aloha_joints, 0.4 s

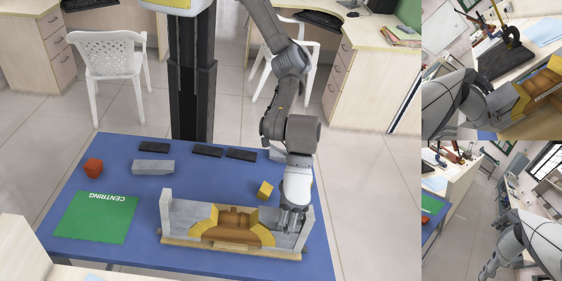R joints 44 106 -33 122 -93 60 -140, 489 -375 496, 0 0 -100, 100 0 0, 104, tips 9 -10 133, 25 112 135, 7 113 135, -11 113 131. L joints 16 47 -6 76 37 -55 19, 637 623 143, 1 -1 -100, -96 -29 -1, 42, tips 14 -21 134, 25 -79 135, 7 -79 135, -11 -46 60. Torso joints 905. Base. Camera 1141 606 799, -70 -27 -66, -39 92 4
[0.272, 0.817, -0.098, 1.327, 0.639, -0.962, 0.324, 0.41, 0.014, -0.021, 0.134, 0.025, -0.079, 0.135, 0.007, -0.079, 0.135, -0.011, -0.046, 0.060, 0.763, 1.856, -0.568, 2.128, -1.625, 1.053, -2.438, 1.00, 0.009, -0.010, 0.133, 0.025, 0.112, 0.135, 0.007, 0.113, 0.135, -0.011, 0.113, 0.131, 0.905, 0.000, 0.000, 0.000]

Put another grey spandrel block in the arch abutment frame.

[0.273, 0.809, -0.102, 1.302, 0.639, -0.938, 0.312, 0.27, 0.015, -0.044, 0.129, 0.024, -0.069, 0.133, 0.007, -0.067, 0.132, -0.011, -0.046, 0.060, 0.761, 1.858, -0.568, 2.129, -1.625, 1.050, -2.439, 1.00, 0.009, -0.010, 0.133, 0.025, 0.112, 0.135, 0.007, 0.113, 0.135, -0.011, 0.113, 0.131, 0.906, 0.000, 0.000, 0.000]
